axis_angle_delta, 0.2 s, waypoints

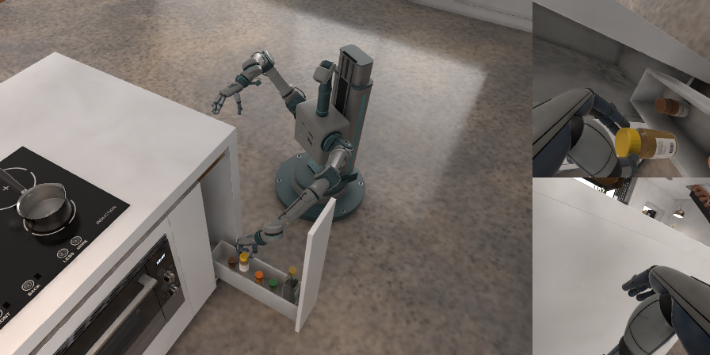R 544 -41 764, 32 32 -89, 95 -6 32, 93, tips 15 -10 122, 21 103 119, 4 105 123, -13 105 119, -28 101 98. L 707 421 358, 39 20 -90, -45 89 1, 33, tips 15 -21 122, 24 -68 123, 6 -69 123, -8 -29 68, -16 -30 59. Camera 1124 1374 2006, -32 -59 -74, -88 48 1

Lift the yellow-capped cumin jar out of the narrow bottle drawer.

right position: 0.0 0.0 0.0
left position: -0.1 0.3 3.9; rotation: -0.30 0.92 0.25 0.1; gripper: 1.8; thumb: 0.0 -0.9 -0.1; index: 0.0 0.5 -0.1; middle: 0.0 0.5 -0.1; ring: 0.0 0.1 -0.4; little: 0.0 0.0 0.0
